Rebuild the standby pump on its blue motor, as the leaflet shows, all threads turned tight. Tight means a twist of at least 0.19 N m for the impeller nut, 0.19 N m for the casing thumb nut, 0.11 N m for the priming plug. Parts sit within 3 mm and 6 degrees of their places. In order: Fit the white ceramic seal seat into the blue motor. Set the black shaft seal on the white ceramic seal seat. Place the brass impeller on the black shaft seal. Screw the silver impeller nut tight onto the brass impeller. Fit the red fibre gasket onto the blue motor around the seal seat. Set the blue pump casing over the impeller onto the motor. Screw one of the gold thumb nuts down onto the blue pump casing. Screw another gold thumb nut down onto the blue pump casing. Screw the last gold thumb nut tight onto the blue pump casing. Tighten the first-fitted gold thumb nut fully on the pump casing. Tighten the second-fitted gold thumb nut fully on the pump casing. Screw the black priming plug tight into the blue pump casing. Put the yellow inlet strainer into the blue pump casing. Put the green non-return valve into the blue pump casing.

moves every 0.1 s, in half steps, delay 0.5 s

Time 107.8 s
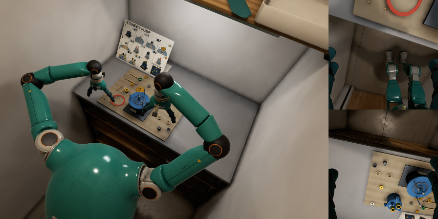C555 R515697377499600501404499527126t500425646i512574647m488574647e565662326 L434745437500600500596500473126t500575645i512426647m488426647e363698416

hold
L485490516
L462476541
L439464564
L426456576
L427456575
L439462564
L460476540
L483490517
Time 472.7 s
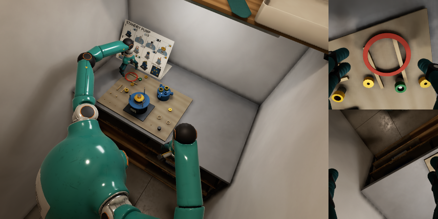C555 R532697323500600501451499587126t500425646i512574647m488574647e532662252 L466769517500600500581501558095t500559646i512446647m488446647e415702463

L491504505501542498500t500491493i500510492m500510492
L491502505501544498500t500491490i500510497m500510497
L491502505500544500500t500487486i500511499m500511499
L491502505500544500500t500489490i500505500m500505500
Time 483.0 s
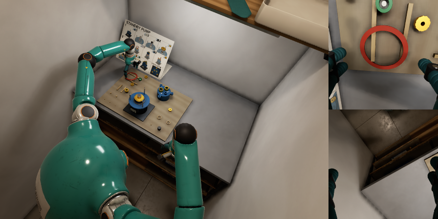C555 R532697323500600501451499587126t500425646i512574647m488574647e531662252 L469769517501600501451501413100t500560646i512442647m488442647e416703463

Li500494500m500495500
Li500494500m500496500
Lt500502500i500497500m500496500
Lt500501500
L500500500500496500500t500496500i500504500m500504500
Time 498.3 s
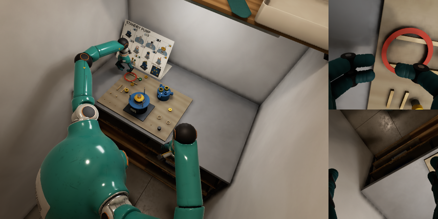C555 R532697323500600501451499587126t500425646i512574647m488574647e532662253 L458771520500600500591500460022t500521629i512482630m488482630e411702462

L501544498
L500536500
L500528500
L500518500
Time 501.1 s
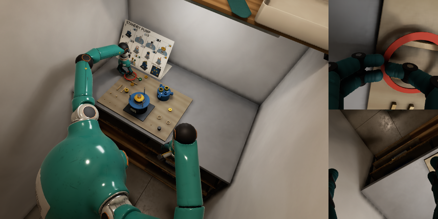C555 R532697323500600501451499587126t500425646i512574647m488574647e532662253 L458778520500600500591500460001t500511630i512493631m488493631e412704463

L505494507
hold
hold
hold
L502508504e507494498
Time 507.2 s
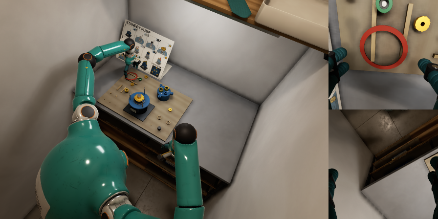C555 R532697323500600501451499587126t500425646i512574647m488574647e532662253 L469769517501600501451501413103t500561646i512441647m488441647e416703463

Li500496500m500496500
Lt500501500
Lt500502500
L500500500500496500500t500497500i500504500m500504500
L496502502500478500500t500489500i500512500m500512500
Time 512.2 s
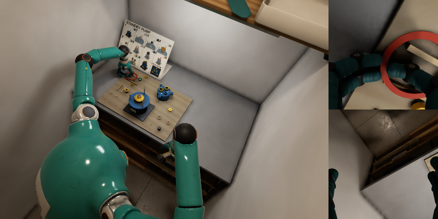C555 R532697323500600501451499587126t500425646i512574647m488574647e532662253 L458785518500600500600500491003t500512630i512492631m488491632e412704463

L500484500i500503499
L500472500
L500466500
L500478500
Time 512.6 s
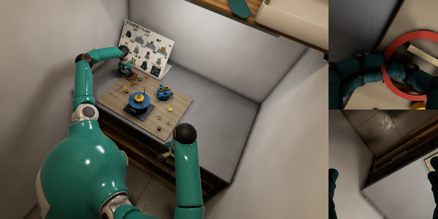C555 R532697323500600501451499587126t500425646i512574647m488574647e532662253 L458785518500600500600500491002t500512629i512493630m488492630e412704463

L500492500
hold
hold
L497494497500510500500
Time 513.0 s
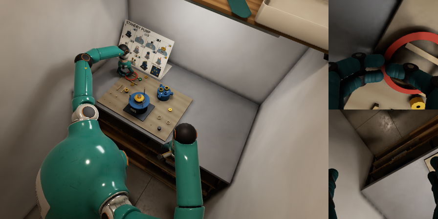C555 R532697323500600501451499587126t500425646i512574647m488574647e532662253 L458780518500600500600500491001t500511629i512493630m488493630e411703462

L493488492503520500500
hold
hold
L500500500500502500500
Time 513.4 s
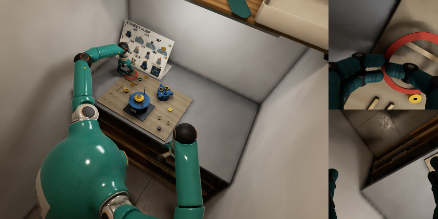C555 R532697323500600501451499587126t500425646i512574647m488574647e532662253 L458778518500600500600500491001t500511629i512493630m488493630e411702462

hold
hold
L499510504
L499518507
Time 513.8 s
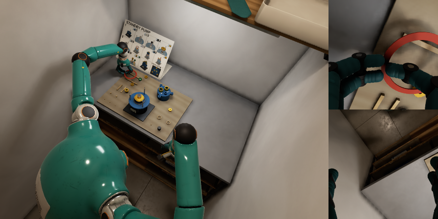C555 R532697323500600501451499587126t500425646i512574647m488574647e532662253 L457776517501600501598500482001t500511629i512493630m488493630e409701461

L501522506
L499520502498500499500
L500518500
L500516500
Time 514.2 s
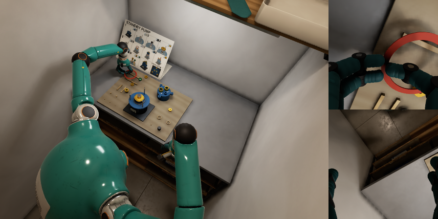C555 R532697323500600501451499587126t500425646i512574647m488574647e532662253 L457776517501600501598500482001t500511629i512493630m488493630e408701461

hold
hold
hold
L500500500t500498499i500501500m500501500
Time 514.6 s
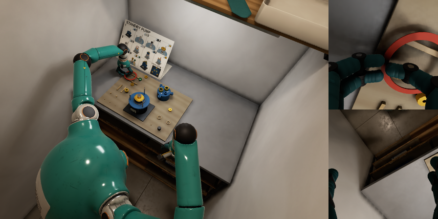C555 R532697323500600501451499587126t500425646i512574647m488574647e532662253 L457781518501600500598499482001t500511629i512493630m488493630e410703462

Lt500499500
Lt500501500i500499500m500499500
Lt500503500i500498500m500498500
Lt500504500i500496500m500496500
Lt500505500i500495500m500495500
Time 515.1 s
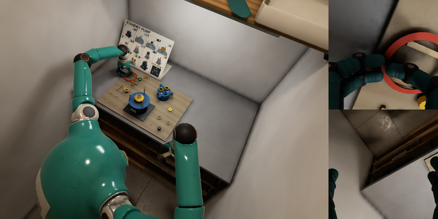C555 R532697323500600501451499587126t500425646i512574647m488574647e532662253 L457783518501600501598499482001t500511629i512493630m488493630e410703462

Lt500508500i500489500m500490500
Lt500505500i500491500m500491500
hold
hold
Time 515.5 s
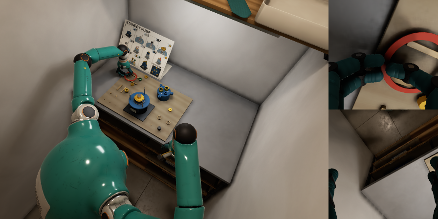C555 R532697323500600501451499587126t500425646i512574647m488574647e532662253 L457783518501600501598499482003t500513629i512492630m488492630e410703462

hold
hold
L500498500
L500488500
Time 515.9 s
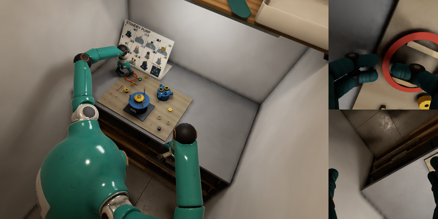C555 R532697323500600501451499587126t500425646i512574647m488574647e532662253 L457783518501600501598499482020t500520629i512483630m488483630e410703462

L500478500
L500468500
L500466500
L500478500
hold
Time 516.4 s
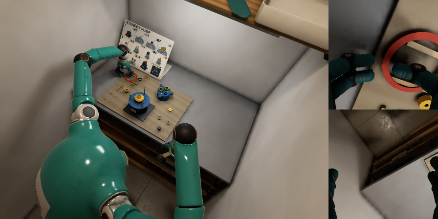C555 R532697323500600501451499587126t500425646i512574647m488574647e532662253 L457782518501600501598499482021t500520629i512481630m488481630e410703462

hold
hold
Lt500502503i500498503m500498503
Lt500513511i500486511m500486511
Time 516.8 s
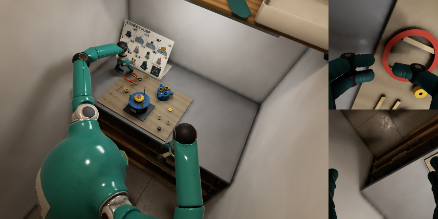C555 R532697323500600501451499587126t500425646i512574647m488574647e532662253 L457776518501600501598499482022t500520629i512481630m488481630e409701461

Lt500530517i500466517m500466517
Lt500547514i500457514m500457514
Li500463506m500463506
Lt500523500
Lt500511498i500487498m500487498
Lt500506498
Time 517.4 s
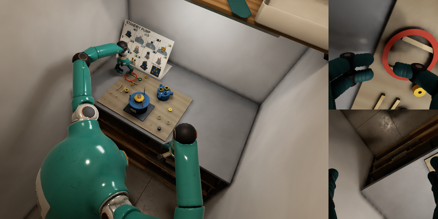C555 R532697323500600501451499587126t500425646i512574647m488574647e532662253 L457776518501600501598499482036t500527636i512474638m488474638e409701461

hold
L503498500499490502500t500496499i500504499m500504499
L515490497499450502500t500488500i500511500m500512500
L529482495499410502500t500488500i500511500
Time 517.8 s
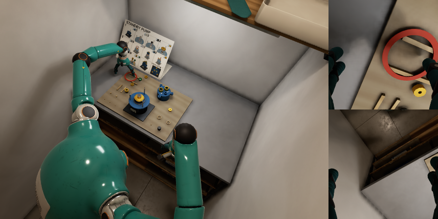C555 R532697323500600501451499587126t500425646i512574647m488574647e532662253 L457776518501600501598499482121t500570647i512432648m488432648e409701461

L535478495499392502500t500495500i500499500m500499500
L535476495497388500500t500498501i500501501m500501501
L535478495497388500500t500502499i500503499m500504499
L531480497499400502500t500499499i500503499m500503499e525498504
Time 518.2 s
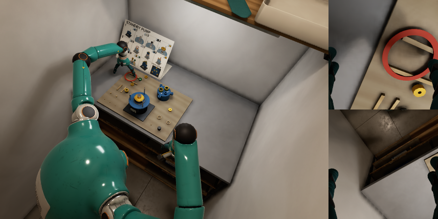C555 R532697323500600501451499587126t500425646i512574647m488574647e532662253 L458775518500600500599500489125t500572646i512430647m488430647e410702462

L520488498499438502500t500497499i500502499m500502499e519494502
Lt500499500
Lt500496501i500504501m500504501
L497500500500500500500t500501500i500501500m500501500
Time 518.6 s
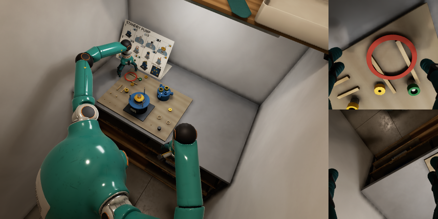C555 R532697323500600501451499587126t500425646i512574647m488574647e532662253 L465771517501600500578500563111t500563646i512435648m488435647e414702463

L500500500t500496501i500504501m500504501
L500500500t500501500i500499500m500499500
Li500499500m500500499
Lt500503500i500497500m500497500
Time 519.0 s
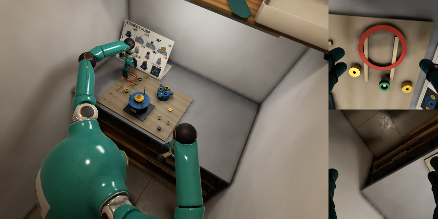C555 R532697323500600501451499587126t500425646i512574647m488574647e532662253 L468768516500600499550501587106t500562646i512438647m488439647e417702463

Lt500504501i500493500m500493500
Lt500510500i500490500m500493501
Lt500511500i500490500m500492501
Lt500507499i500493499
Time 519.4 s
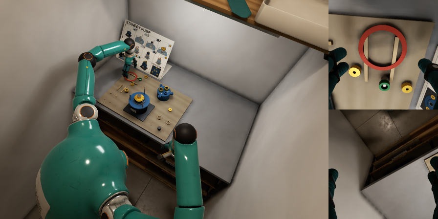C555 R532697323500600501451499587126t500425646i512574647m488574647e532662253 L468768516500600499549501587103t500561646i512440647m488441647e417702463

Lt500503499m500494499
Lt500503499m500496499
Li500499500
L500500500500504500500t500495500i500506500m500504499
L494502501500520500500t500487500i500513500m500512500
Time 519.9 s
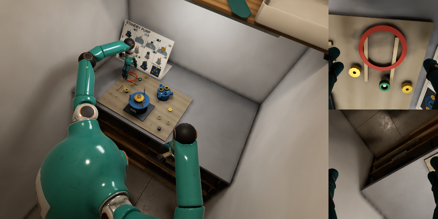C555 R532697323500600501451499587126t500425646i512574647m488574647e532662253 L468768516500600499550501587125t500572646i512428647m488431648e417702463

L490504502500538500500
L489504504500544500500t500491500i500511500m500511500
L488502506501546498500t500493500i500512500m500511500
L486502504501546498500i500512500m500511500
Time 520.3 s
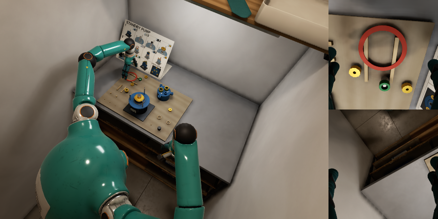C555 R532697323500600501451499587126t500425646i512574647m488574647e532662253 L468768517500600499550501587126t500575645i512426646m488427647e417702463

L487502503500546500500t500495500i500512500m500511500
L490504502500546500500t500494500i500512496m500511498
L489504504501544498500t500492500i500512491m500511494
L486504504501544498500t500491500i500513485m500512488
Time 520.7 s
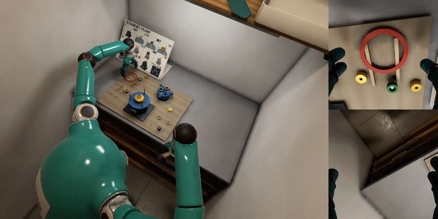C555 R532697323500600501451499587126t500425646i512574647m488574647e532662252 L466769517500600499571501571103t500561646i512441647m488441647e415702463

L487502503500546500500t500491498i500511488m500512486
L489502504500546500500t500491494i500510492m500511489
L489504504500544500500t500491491i500510498m500510495
L486504504503544500500t500490487i500511499m500510498
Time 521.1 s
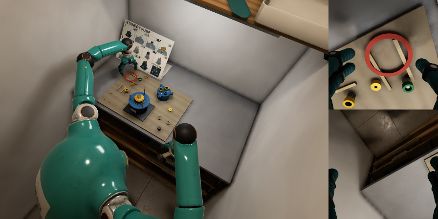C555 R532697323500600501451499587126t500425646i512574647m488574647e532662253 L464770518500600499591500542081t500554646i512457645m488455646e414702462

L487504503503546500500t500489489i500505500m500511500
L487502503500546500500t500491493i500505500m500505500
L490502502500542500500t500493497i500503500m500504500
L495502503500524500500t500494499i500503500m500502500
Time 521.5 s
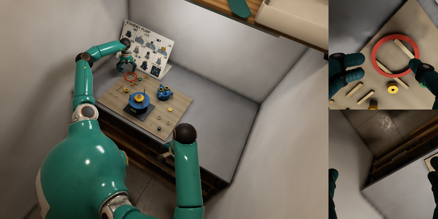C555 R532697323500600501451499587126t500425646i512574647m488574647e532662253 L461770519500600499600500510054t500542642i512471631m488470631e413702462

Lt500495500
Lt500493500
hold
L498506499t500499500i500501500m500501500
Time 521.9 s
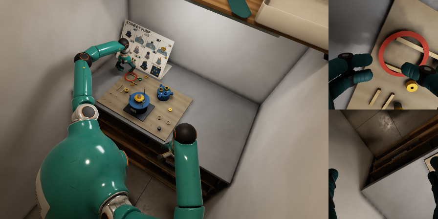C555 R532697323500600501451499587126t500425646i512574647m488574647e532662253 L458771519500600500597500476033t500530630i512479631m488480631e411702462

L500524497t500499499i500502499m500502499
L500542497t500498500i500501500m500501500
L501546498t500498499i500501499m500501499
L500540500t500498500i500499500m500499500
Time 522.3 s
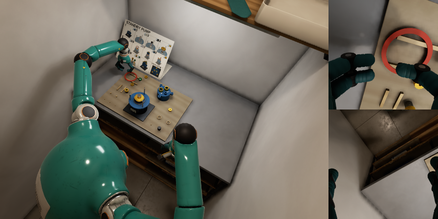C555 R532697323500600501451499587126t500425646i512574647m488574647e532662253 L458771520500600500595500470024t500523630i512482631m488482631e411702462

L500530500
L498522499
L500512500
hold
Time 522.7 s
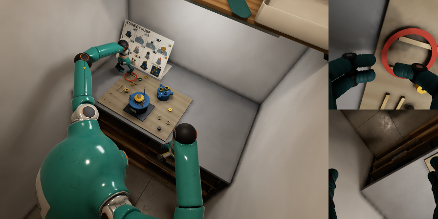C555 R532697323500600501451499587126t500425646i512574647m488574647e532662253 L458777519500600500595500470020t500520629i512483630m488483630e412704462

hold
Lt500495500i500505500m500505500
hold
hold
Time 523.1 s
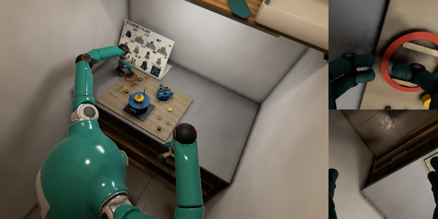C555 R532697323500600501451499587126t500425646i512574647m488574647e532662253 L458783519500600500595500470020t500519629i512482630m488482630e412705463

Lt500497500i500505500m500505500
Lt500497500i500505500m500505500
Lt500497500
Lt500497500i500505500m500505500
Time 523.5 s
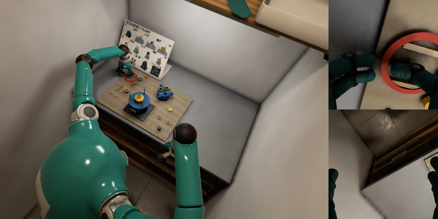C555 R532697323500600501451499587126t500425646i512574647m488574647e532662253 L458784519500600500595500470014t500516629i512485630m488485630e412705463

Lt500496500i500505500m500505500
Lt500496500i500505500m500505500
Lt500500499i500501499m500500499
Lt500498498i500502497m500502498
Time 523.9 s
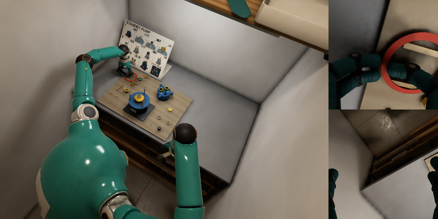C555 R532697323500600501451499587126t500425646i512574647m488574647e532662253 L458784519500600500595500470005t500512629i512490630m488490630e412705463

hold
L500500500t500497498i500503498m500503498
L500492500t500497499
L500482500m500503499
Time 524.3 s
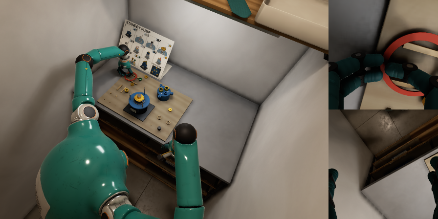C555 R532697323500600501451499587126t500425646i512574647m488574647e532662253 L458783519500600500595500470001t500511630i512492632m488493632e412705463

L500470500
L500466500
L500478500
hold
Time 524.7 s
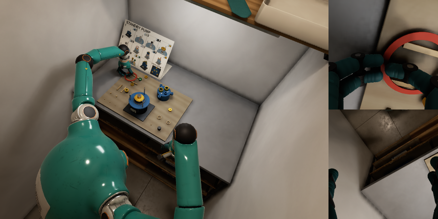C555 R532697323500600501451499587126t500425646i512574647m488574647e532662253 L458783519500600500595500470001t500511629i512492630m488493630e412705463

hold
L501498506495500483500
L501494508493500471500
L498494509495500478500
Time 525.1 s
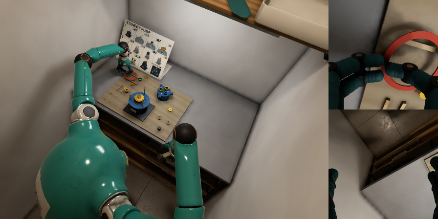C555 R532697323500600501451499587126t500425646i512574647m488574647e532662253 L458777519500600500595500470000t500511630i512493630m488494630e411703462

hold
hold
hold
L500510500496500492500
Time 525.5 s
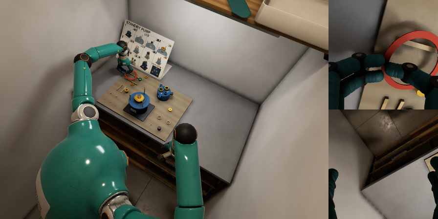C555 R532697323500600501451499587126t500425646i512574647m488574647e532662253 L458777520510599497595489470000t500510630i512494630m488494630e409703462

L500520500494500485500
L497522500496500489500
L500520500
L500518500
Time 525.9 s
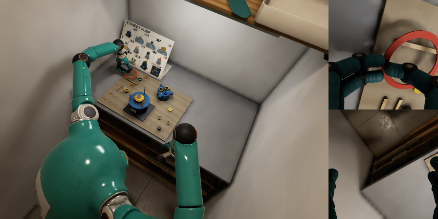C555 R532697323500600501451499587126t500425646i512574647m488574647e532662252 L458776520514599496594486470000t500510630i512494630m488494630e409703462

L500514500
L500508500
hold
hold
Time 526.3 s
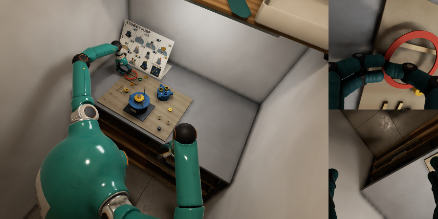C555 R532697323500600501451499587126t500425646i512574647m488574647e532662253 L458781520521598493593478471000t500510630i512494630m488494630e408704462

hold
Lt500498499i500501500m500501500
Lt500500499i500501500m500501500
Lt500502500i500498500m500498500
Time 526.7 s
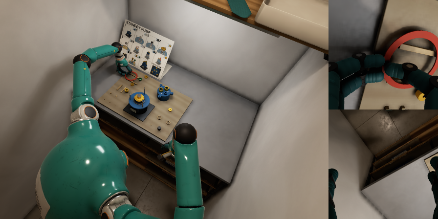C555 R532697323500600501451499587126t500425646i512574647m488574647e532662252 L458783520521598493593478471000t500510630i512494630m488494630e409705462

Lt500503500i500497500m500497500
Lt500504500i500495500m500495500
Lt500508500i500491500m500490500
Lt500511501i500490501m500490501
Lt500510501
Lt500508500
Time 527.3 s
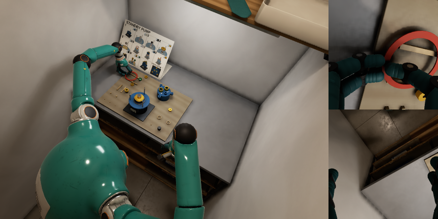C555 R532697323500600501451499587126t500425646i512574647m488574647e532662253 L458783520521598493593478471001t500511630i512493630m488494630e409705462

Lm500498500
Lt500502499
Lt500499499
L500494500t500498499
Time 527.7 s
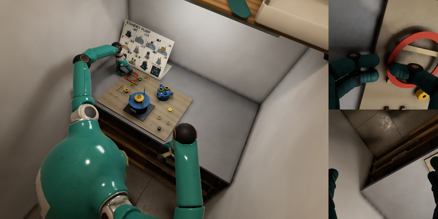C555 R532697323500600501451499587126t500425646i512574647m488574647e532662253 L458783520521598493593478471019t500521630i512484630m488484631e409705462

L500484500t500497500
L500472500t500497500
L500466500t500497500
L500472500
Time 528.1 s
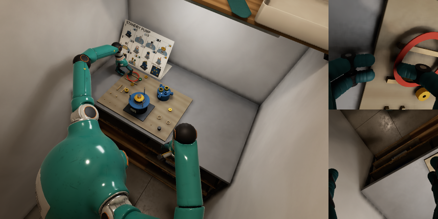C555 R532697323500600501451499587126t500425646i512574647m488574647e532662253 L458783520521598493593478471027t500526630i512482631m488482631e409705462

L500486500t500498500
hold
hold
hold
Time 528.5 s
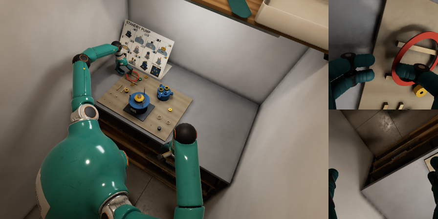C555 R532697323500600501451499587126t500425646i512574647m488574647e532662253 L458778520521598494593478471024t500523629i512481631m488481631e408703462

Lt500500502i500499501m500499501
Lt500508509i500491508m500491508
Lt500526517i500472516m500472516
Lt500541516i500458516m500458516
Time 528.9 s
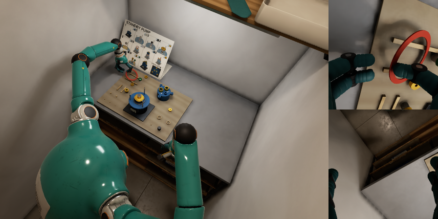C555 R532697323500600501451499587126t500425646i512574647m488574647e532662253 L458776520521598493593478471022t500521629i512481631m488481631e408703461

Lt500544507i500455507m500455507
Lt500529500
Lt500516498i500485498m500485498
Lt500506499
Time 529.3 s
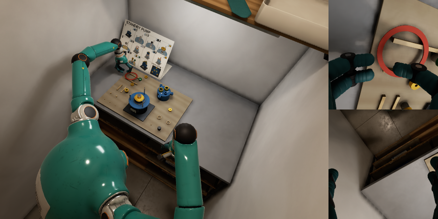C555 R532697323500600501451499587126t500425646i512574647m488574647e532662253 L458776520521598493593478471031t500525635i512477636m488477636e408703461

Lt500502499
L503498500499490502500t500494500i500506500m500506500
L514492496492460509500t500488500i500512500m500512500
L523486493490432515500t500489500e519490502
